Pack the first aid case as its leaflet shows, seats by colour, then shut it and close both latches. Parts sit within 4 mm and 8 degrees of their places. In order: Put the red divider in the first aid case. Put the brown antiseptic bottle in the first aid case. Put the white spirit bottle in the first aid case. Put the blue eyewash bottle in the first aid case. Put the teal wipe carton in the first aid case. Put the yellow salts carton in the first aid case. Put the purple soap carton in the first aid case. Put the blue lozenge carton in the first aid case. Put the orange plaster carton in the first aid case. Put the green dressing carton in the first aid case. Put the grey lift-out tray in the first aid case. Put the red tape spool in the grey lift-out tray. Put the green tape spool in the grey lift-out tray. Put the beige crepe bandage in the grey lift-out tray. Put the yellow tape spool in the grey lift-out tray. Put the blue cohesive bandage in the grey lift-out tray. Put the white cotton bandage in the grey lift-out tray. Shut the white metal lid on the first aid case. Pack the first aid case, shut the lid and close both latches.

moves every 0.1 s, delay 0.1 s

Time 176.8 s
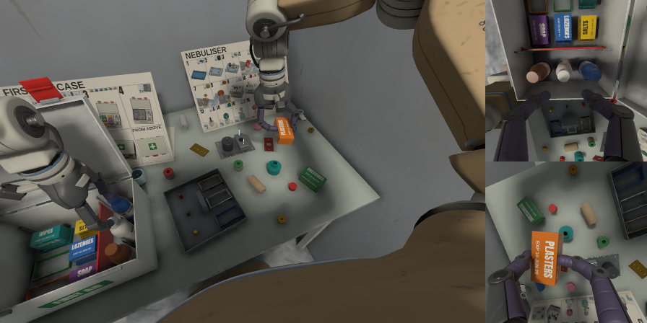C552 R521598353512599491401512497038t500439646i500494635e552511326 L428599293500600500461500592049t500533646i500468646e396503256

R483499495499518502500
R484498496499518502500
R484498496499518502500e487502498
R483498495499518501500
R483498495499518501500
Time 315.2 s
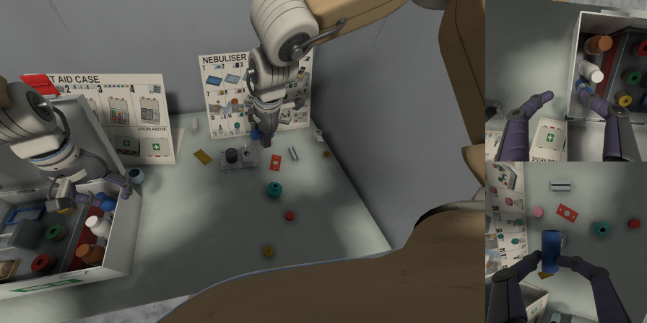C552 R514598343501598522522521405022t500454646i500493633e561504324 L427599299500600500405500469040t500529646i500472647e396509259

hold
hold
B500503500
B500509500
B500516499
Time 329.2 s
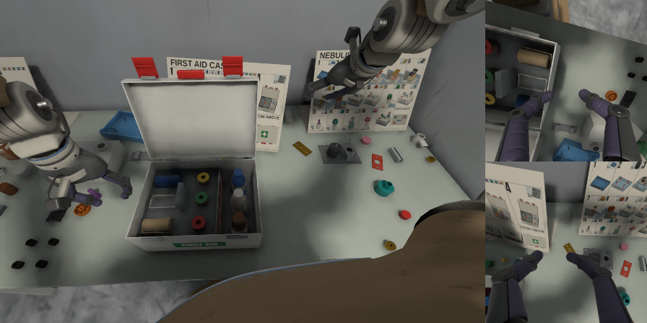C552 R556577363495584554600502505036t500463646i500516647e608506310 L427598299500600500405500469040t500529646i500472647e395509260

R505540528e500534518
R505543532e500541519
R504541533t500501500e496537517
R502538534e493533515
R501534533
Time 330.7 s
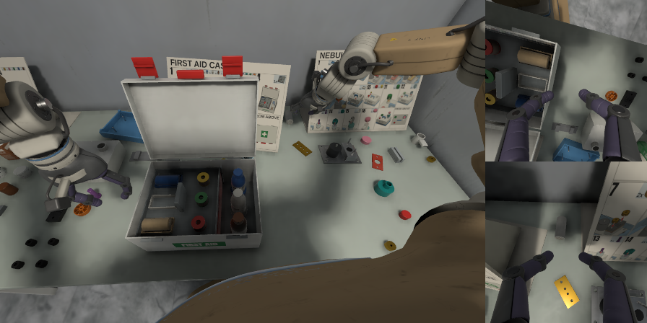C552 R556616397496584554600502504040t500471646i500528647e594533327 L426598299500600500405500469040t500529646i500472647e395509259

R489521521
R489520520
R490516516
R493512512
R497510510
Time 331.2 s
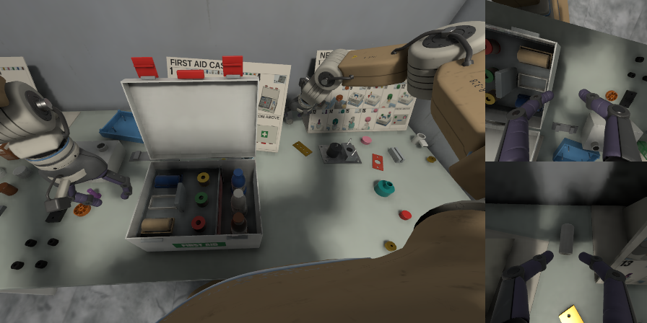C552 R551628408496584554600502504040t500471646i500528647e581541331 L427598299500600500405500469040t500529646i500472647e395508259

R501509510
R501509510
R501510510
R500510510
R499508508
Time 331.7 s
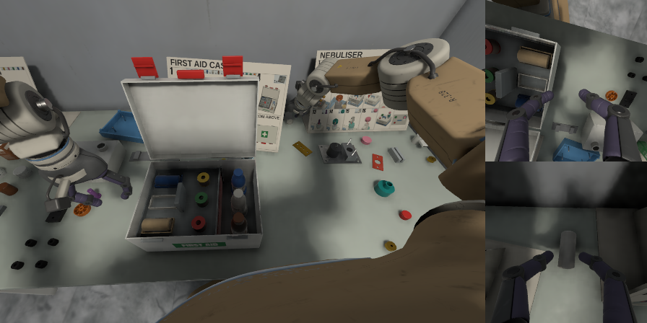C552 R551634414496584554600502504040t500471646i500528647e573547332 L427598299500600500405500469040t500529646i500472647e395508259

R499504504
hold
hold
R500497498
hold
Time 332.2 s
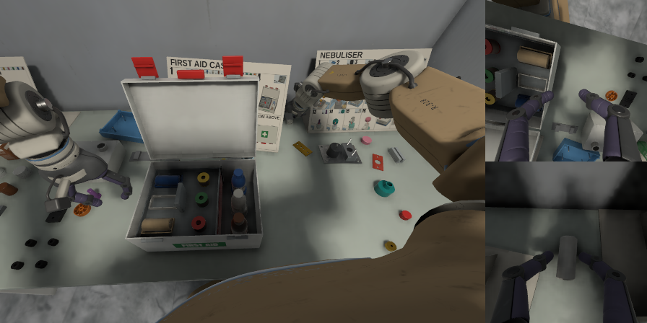C552 R551636416496584554600502504040t500471646i500528647e571550331 L427598299500600500405500469040t500529646i500472647e395508259

hold
Rt500506500i500493500
Rt500502499i500497499
Rt500506499i500491498
Rt500505500i500495500
Rt500504501
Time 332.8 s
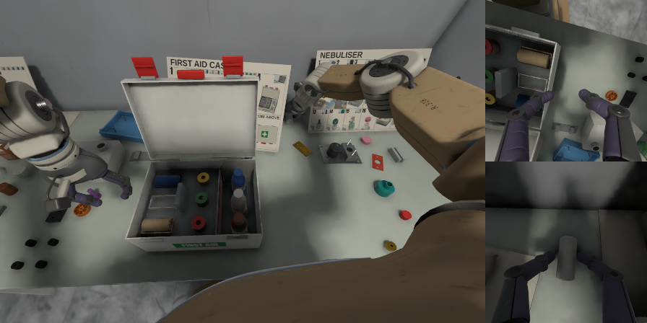C552 R551636416496584554600502504029t500476645i500522646e571550331 L427598299500600500405500469040t500529646i500472647e395508259

Rt500499500i500501500
Rt500503498i500493497
Rt500508497i500486495
Rt500511496i500483494
Ri500485495
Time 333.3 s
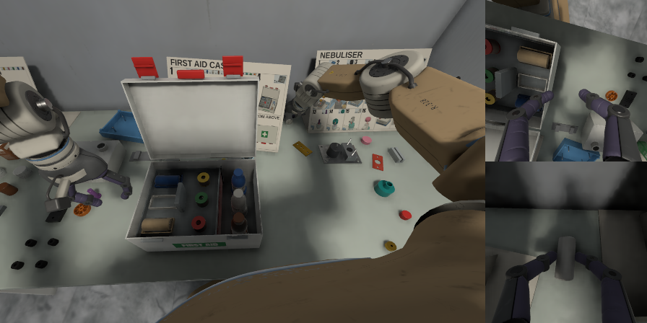C552 R551636416496584554600502504025t500478645i500520645e571550331 L427598299500600500405500469040t500529646i500472647e395508259

Rt500512496i500485495
hold
hold
R497493493t500511497
R495488488
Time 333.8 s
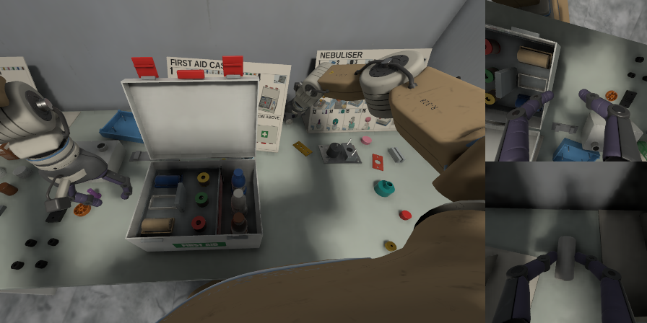C552 R551635416496584554600502504024t500479645i500520646e572549331 L427598299500600500405500469040t500529646i500472647e395508259

R497486486
R500485485
R505482481
R508478478
R511475476
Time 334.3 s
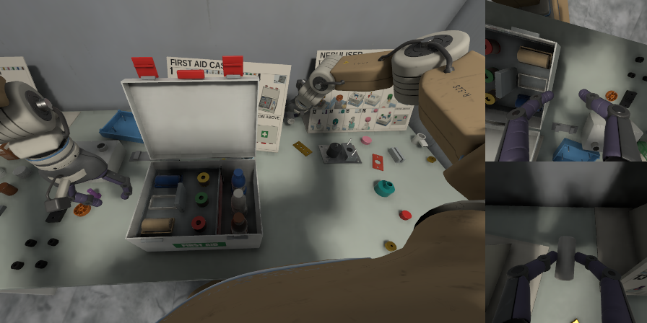C552 R552627407496583555600502504024t500479646i500520646e584540330 L427598299500600500405500469040t500529646i500472647e395508259

R511474475
R509475475
R506475475
R503470471
R500468469
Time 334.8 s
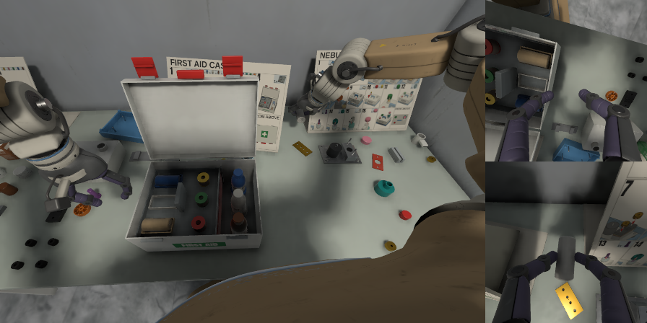C552 R556614394496583555600502504024t500479646i500520646e598531324 L427598299500600500405500469040t500529646i500472647e395508259

R500478478
hold
hold
hold
R499485498498494499500 L503499489
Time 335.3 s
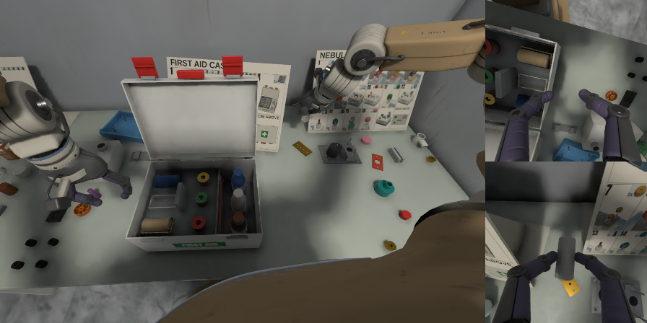C552 R556609389496584555600502504024t500479646i500520646e601529323 L427598299500600500405500469040t500529646i500472647e395509259

R499473497496488497500 L507498479
R498469494495485497500e501483496 L509498472
R494471491495485497500 L511499470
R490474486495485497500 L510499472
R487479481495485497500 L508499477
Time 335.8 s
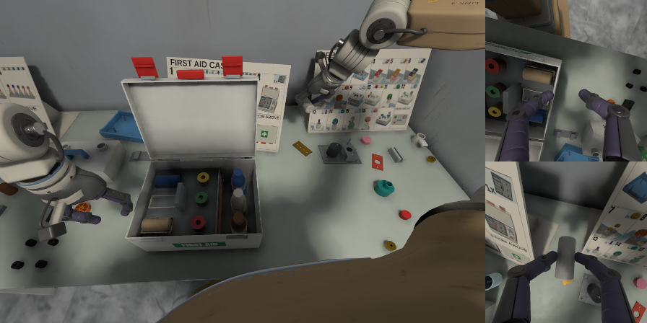C552 R554595386488588546596499529024t500479646i500520646e603521320 L432598286499600501405500469040t500529646i500472647e392508256

R484483478496484498500 L505499486
R483488477496484499500
R483490476496484499500 L500499498
R482491475497484499500
R482491475497484499500
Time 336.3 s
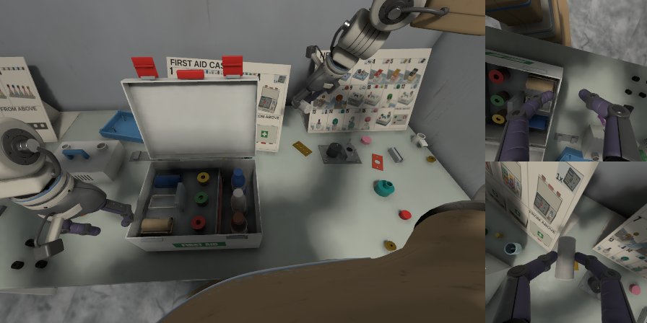C552 R545589374478591535583498556024t500479646i500520646e603518318 L433598283500600500405500469040t500529646i500472647e392508256

R482491474497484500500
R482491475497484501500
R483491476498484501500
R483492475498484501500
R483492475498484501500e498494499
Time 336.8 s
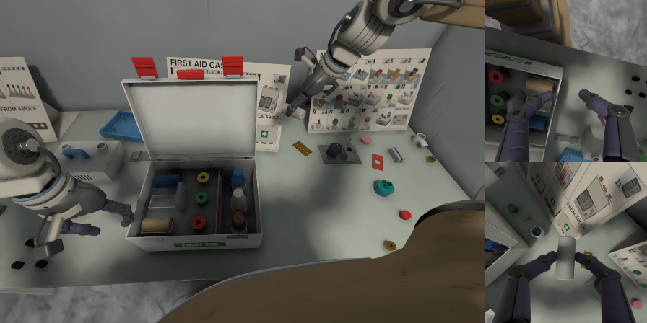C552 R535586361469592524563501578024t500479646i500520646e604516318 L433598283500600500405500469040t500529646i500472647e392508256

R482491476499484502500
R482491475499483502500
R483492475499484503500
R483492475500484503500
R483492475500484503500
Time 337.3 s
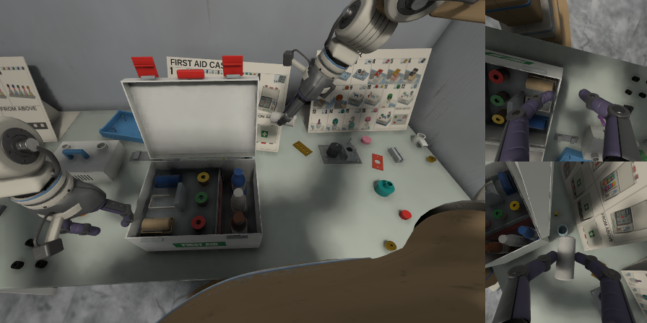C552 R526582348460591512538504593024t500479646i500520646e604514317 L433598283500600500405500469040t500529646i500472647e392508256

R482491475500483504500
R482492475500484505500
R482492475501484505500
R483492475501485505500
R482491475501485505500
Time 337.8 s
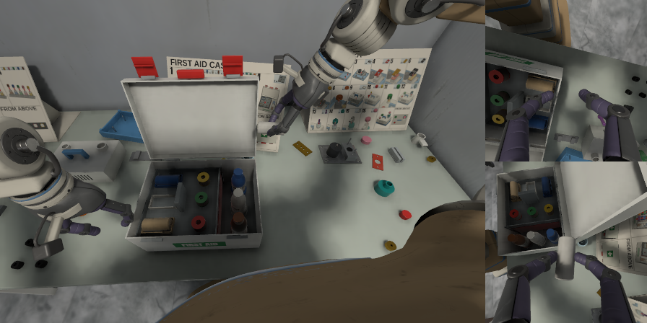C552 R517578335451587501509504600024t500479646i500520646e603514317 L433598283500600500405500469040t500529646i500472647e392508256

R480492474501486505500e494496503
R476493473501488505500
R466497472501493503500
R457503472
R450509476
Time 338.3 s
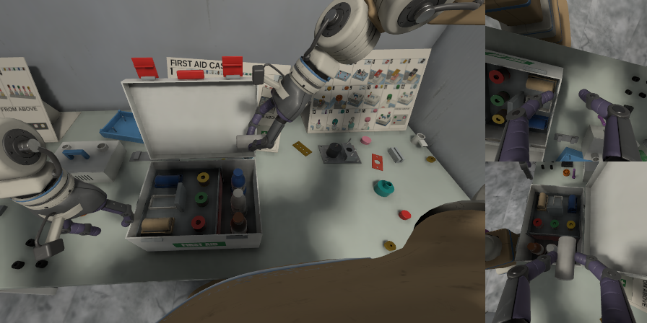C552 R501577321447585494492502600024t500479646i500520646e592511322 L433598283500600500405500469040t500529646i500472647e391508256

R448512483e446496516
R447515486500500501500e443500513
R448516487e443503509
R448516487e442508506
R448516488e444511502
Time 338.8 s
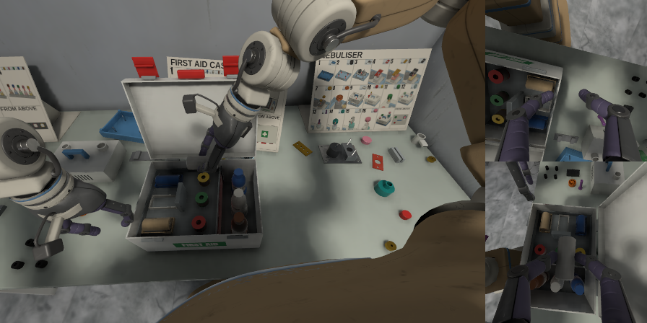C552 R474585313447585493491503600023t500479646i500520646e563511328 L433598283500600500405500469040t500529646i500472647e392508256

R448517488
R451517489
R458517490
R468517492
R481518496
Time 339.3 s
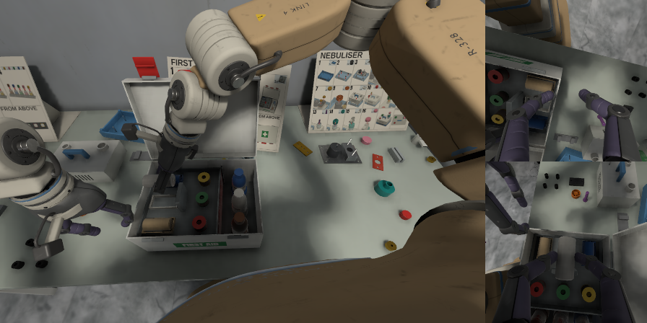C552 R450595307447585493491503600023t500479646i500520646e538518325 L433598283500600500405500469040t500529646i500472647e392508256

R492517499
R499510500
R501503500
hold
hold
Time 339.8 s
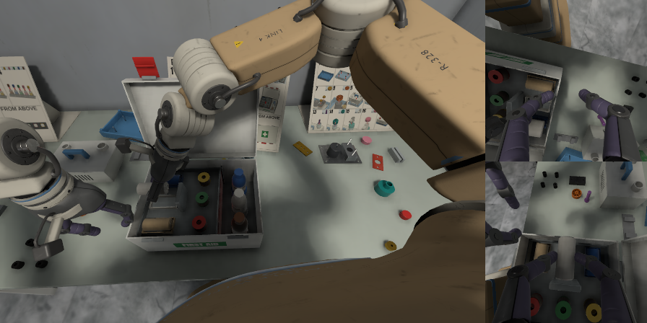C552 R448600307447584493491502600023t500479646i500520646e535521324 L433598283500600500405500469040t500529646i500472647e392508256

hold
hold
R502499500 L502499500
R503499501 L503498500
hold
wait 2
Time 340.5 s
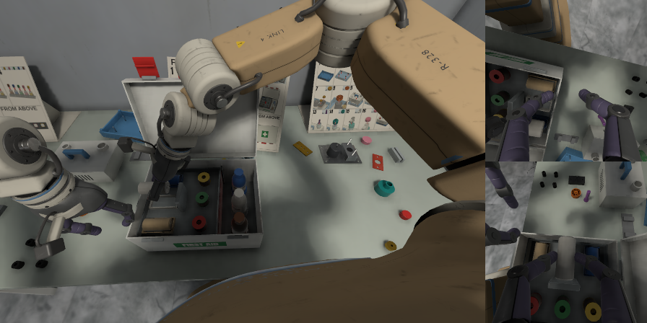C552 R448600308447584494491502600023t500479646i500520646e536521324 L434598283500600500405500469040t500529646i500472647e393508256

R501509499
R501520499
R501524499500501500500
R501522499
R501519499
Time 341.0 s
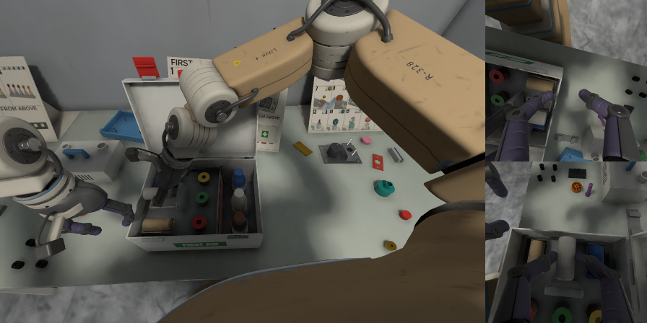C552 R448609308447584494492503600023t500479646i500520646e534528325 L434598283500600500405500469040t500529646i500472647e393508256

R502516499
R501508499
hold
hold
hold
hold
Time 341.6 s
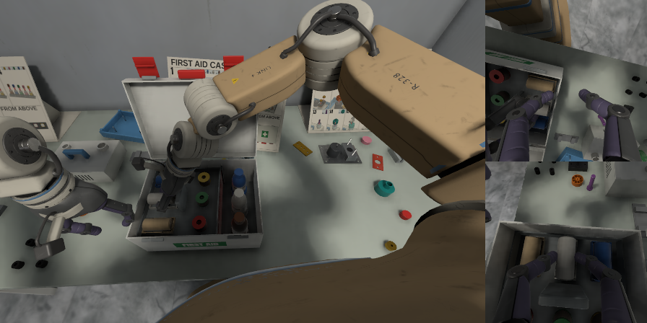C552 R448614308447584494492502600023t500479646i500520646e534531325 L434598283500600500405500469040t500529646i500472647e393507256

R502500500
R502501500501500501500
R502502500
R501503499
R501504499
R501504499
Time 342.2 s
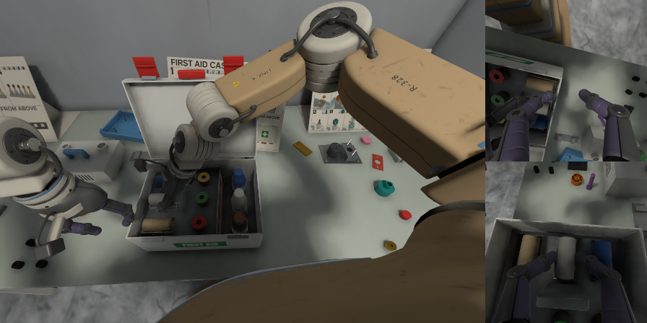C552 R448616308446584495492501600023t500479646i500520646e534532325 L434598283500600500405500469040t500529646i500472647e393508256

R501503499
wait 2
Rt500506498i500493498 L501499499
Rt500500499i500499500
Rt500498500i500502500
Rt500496500i500504500
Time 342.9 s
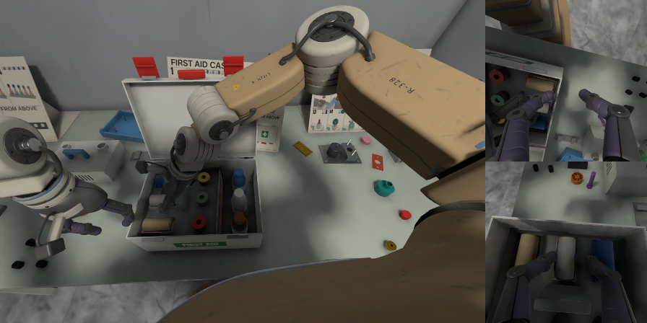C552 R448617308446584495492501600025t500477646i500520645e534533326 L434598283500600500405500469040t500529646i500472647e393508256

Rt500497500i500505500
hold
Ri500505501
Rt500499500
Ri500502501
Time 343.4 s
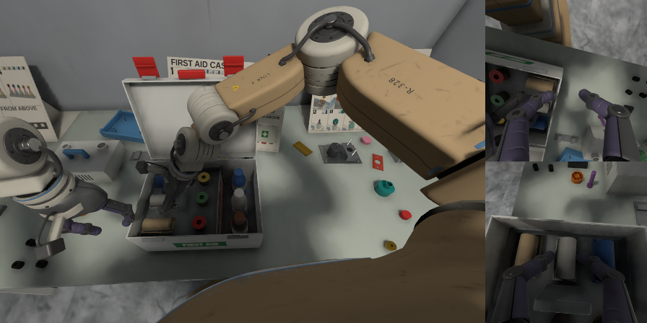C552 R448617308446584495492502600035t500474646i500525646e534533325 L434598283500600500405500469040t500529646i500472647e393508256

Rt500499500
Ri500501501
hold
Ri500501500
R501491499 L498495504503500500500t500511500i500488500
R501478499 L491490512508501502500t500520500i500480500
R504466499500501499500 L485485517513502503500
R508458500499502498500 L483482520515502503500
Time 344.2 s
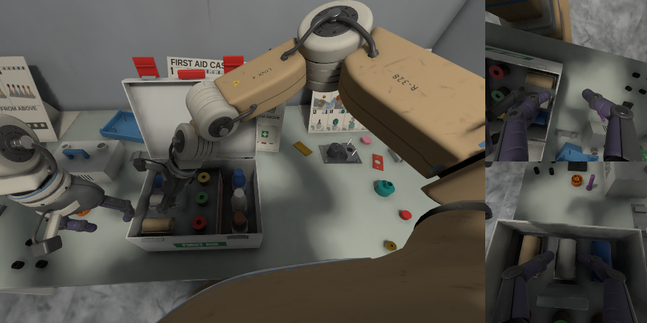C552 R448611308446584495492501600037t500473646i500527646e535528325 L431596287498600508405501470066t500543647i500460647e390506253

R514461500497505496500 L482482521515502504500e491491485
R522472501495509493500 L483483521515502504500
R528483503494512491500 L483482522515502504500
R532492503494513491500 L483482522515502504500
R534497503494513491500 L483482521515502504500
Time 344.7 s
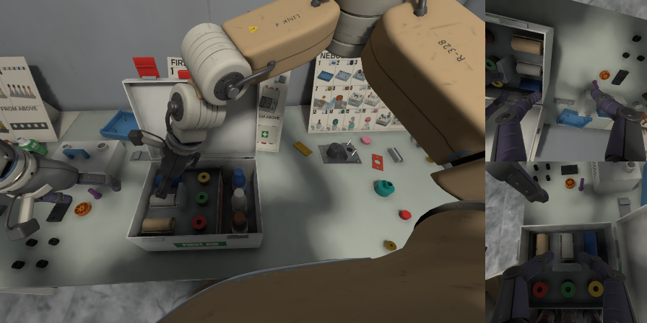C552 R458597309454589496507508599037t500473646i500527646e542517326 L421587300493594534403502474079t500548646i500453647e385503245

R535499503495513490500 L483482521516502505500
R534500503495514490500 L483482521516502505500
R533500503496514491500e511492500 L482482521516502505500
R534500503496514491500 L483483521515501504500
R534500503496514491500 L485484520514501504500e491506491
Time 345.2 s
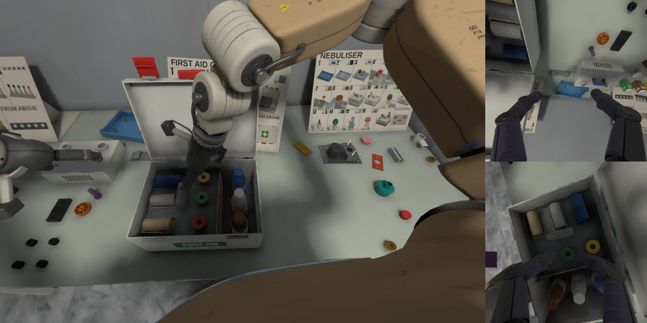C552 R476597311468595498534514593037t500473646i500527646e549512326 L410578312488580559402501479079t500548646i500453647e380505239

R534500503497514490500 L489488514510501503500
R534500503498514490500 L495493506506500502500
R534500503498514491500 L500497501502500501500
R534500503498514491500
R534500503498514491500 L502499499
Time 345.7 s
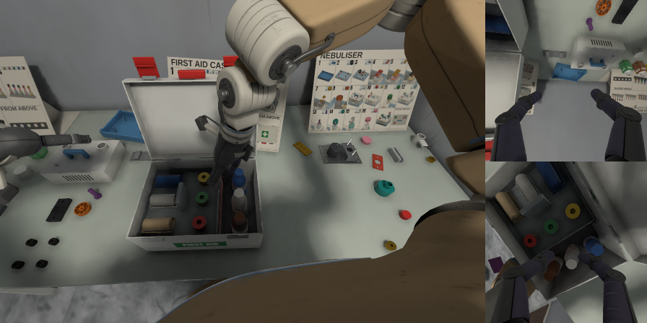C552 R494598313483599499559511580037t500473646i500527646e556510327 L406574318486572568402500479079t500548646i500453647e378506237

R533500503499514491500
R533500503500514491500
R532500503500514491500
R524499501500511493500
R512499500
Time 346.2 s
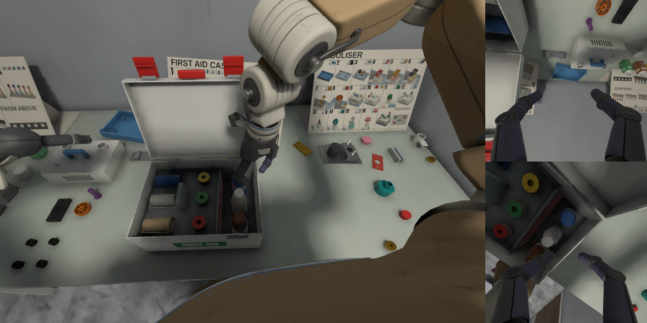C552 R511598315498600500578501562037t500473646i500527646e561509327 L406574318486572568402500479079t500548646i500453647e378507237

R504499499
hold
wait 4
R500500499
hold
R501499498
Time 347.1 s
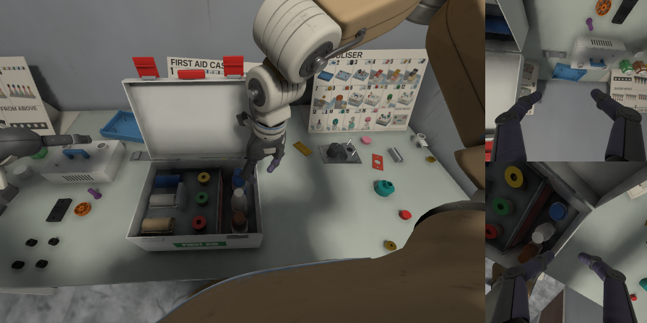C552 R512599315500600500580500561037t500473646i500527646e561509327 L406574318486572568402500479079t500548646i500453647e378506237

hold
B499499500
B494495496
B485489490
B474482484
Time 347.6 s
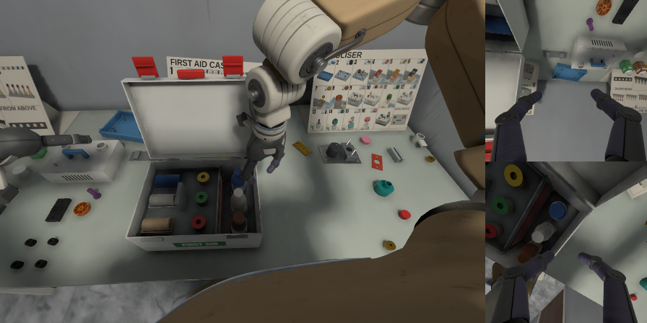C552 R513598315500600500580500561037t500473646i500527646e564509325 L406574317486572568402500479079t500548646i500453647e380506236

B463475479
B455469474
B452466472
B449465470
B450466470
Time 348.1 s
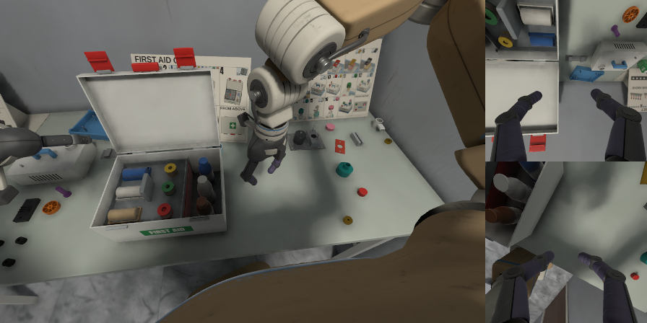C552 R513598315500600500580500561037t500473646i500527646e565509324 L406574317486572568402500479079t500548646i500453647e381506236

B456469474
B462473478
B472480483
B482487489
R497499500
